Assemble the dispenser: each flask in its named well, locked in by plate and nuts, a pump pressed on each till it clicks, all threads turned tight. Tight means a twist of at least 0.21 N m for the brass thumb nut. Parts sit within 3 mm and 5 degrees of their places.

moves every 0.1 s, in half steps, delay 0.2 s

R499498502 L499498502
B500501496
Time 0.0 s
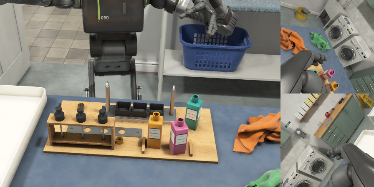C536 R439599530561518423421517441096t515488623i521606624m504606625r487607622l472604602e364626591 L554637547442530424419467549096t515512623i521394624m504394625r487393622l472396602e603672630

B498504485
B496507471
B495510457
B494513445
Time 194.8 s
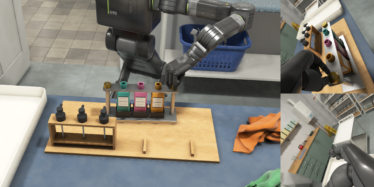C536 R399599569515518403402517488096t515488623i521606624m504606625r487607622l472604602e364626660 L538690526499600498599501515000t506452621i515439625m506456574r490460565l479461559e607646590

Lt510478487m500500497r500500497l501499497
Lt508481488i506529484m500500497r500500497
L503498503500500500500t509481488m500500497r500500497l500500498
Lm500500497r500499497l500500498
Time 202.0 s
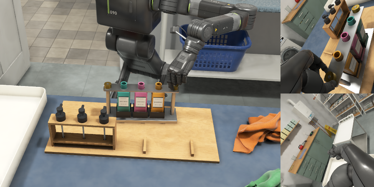C536 R399599570515518403402517488096t515488623i521606624m504606625r487607622l472604602e364626660 L539691528501600501570499572009t520470624i515436625m507455563r490458556l478458551e612650597

hold
hold
L497498503500512500500
L497498503502520500500t495465484
L497496503502516500500
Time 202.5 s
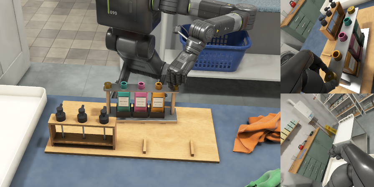C536 R399599570515518403402517488096t515488623i521606624m504606625r487607622l472604602e364626660 L539691528501600500572499570009t521469624i515436625m507455562r490457556l478458551e612650598

hold
Lt492465483
hold
hold
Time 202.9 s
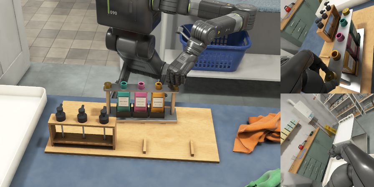C536 R399599570515518403402517488096t515488623i521606624m504606625r487607622l472604602e364626660 L539691528501600501577499564010t522470624i515436625m507455562r490457556l478458551e612650597

L495496505t496481494i504521493
Lt501500500i500501500
L495494505t500501500i500499500
Lt500501500i500499500
Lt499501500i500499500
Lt499502500i500498500
Lt497509500i500492500m500501504r500502504l501502502
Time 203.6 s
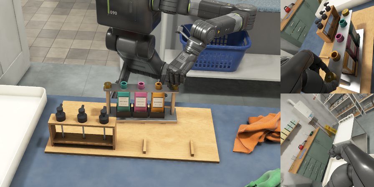C536 R399599570515518403402517488096t515488623i521606624m504606625r487607622l472604602e364626660 L538690529501600501578499563013t522472624i515433626m507455562r490457556l478458551e611650597

Lt495509500i500492499m500502507l500501503
Lt495507500i500495499m500501508r500502507l501502506
Lt496502500i500499500m500501507r500500504l500501504
Lt497501500i500499500m500500505r500500504
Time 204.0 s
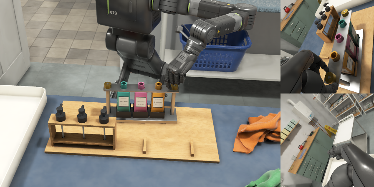C536 R399599570515518403402517488096t515488623i521606624m504606625r487607622l472604602e364626660 L538690529501600501578499563024t519480624i515426625m507456568r490459559l478459553e611650597

L499496502l500500502
L499494502r500500502
L498480500r500500502l500500502
L498464500
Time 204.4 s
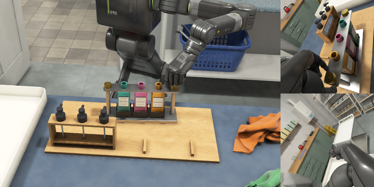C536 R399599570515518403402517488096t515488623i521606624m504606625r487607622l472604602e364626660 L538690529501600501578498563026t515481624i515425625m507457573r490459564l478460557e612650597

L496446499r500501501
L493438496r500501501
L477444483503496503500l501501501e482474476
L461462466506492509500e472466464
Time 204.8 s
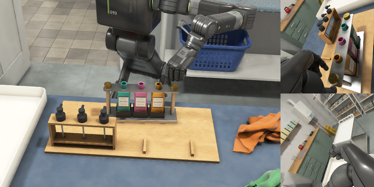C536 R399599570515518403402517488096t515488623i521606624m504606625r487607622l472604602e364626660 L538682528501600501578499563026t515481624i515424625m507457574r490459566l478460559e610648595

L444476448510486516500
L435488438514480521500
L430494433517476527500
L427500431517474527500
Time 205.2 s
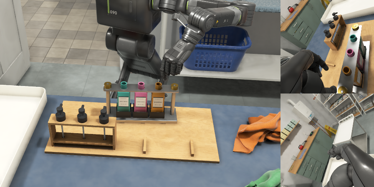C536 R399599570515518403402517488096t515488623i521606624m504606625r487607622l472604602e364626660 L531676522495600505574500567026t515481624i515424625m507457574r490460566l479461560e606643589

L425506432517474527500e443484446
L426508434515474527500e442488448
L426510434515474527500e440496451
L424514434517474529500e439506453
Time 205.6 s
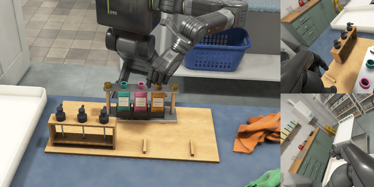C536 R399599569515518403402517488096t515488623i521606624m504606625r487607622l472604602e364626660 L514676507473595516560503580026t515481624i515424625m507457574r490460566l479461560e592638575

L424518436517474529500e435510454
L425520438515474527500
L431524445514476523500
L436522456511480520500
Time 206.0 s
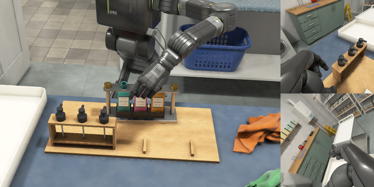C536 R398599570515518403402517488096t515488623i521606624m504606625r487607622l472604602e364626660 L499678495455587521546502589026t515481624i515424625m507457574r490460566l479461560e582639568

L449522469507488513500
L463518484502494508500
L480512495
hold
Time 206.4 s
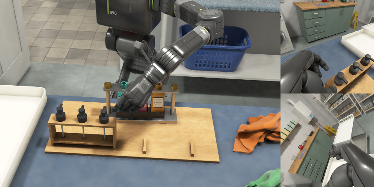C536 R398599569515518403402517488096t515488623i521606624m504606625r487607622l472604602e364626660 L485683486441578522534499594026t515481624i515424625m507457574r490460566l479461560e570643561

hold
hold
hold
hold
L500496502
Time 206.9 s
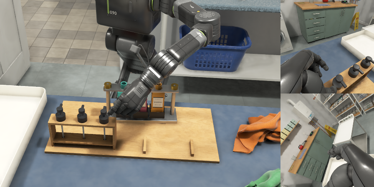C536 R398599570515518403402517488096t515488623i521606624m504606625r487607622l472604602e364626660 L483685485440577521533500595026t515481624i515424625m507457574r490460566l479461560e568645560

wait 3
L484514510500498500500t500495500i500505500
L468530514
L465538517
L472532511t500496500i500504500
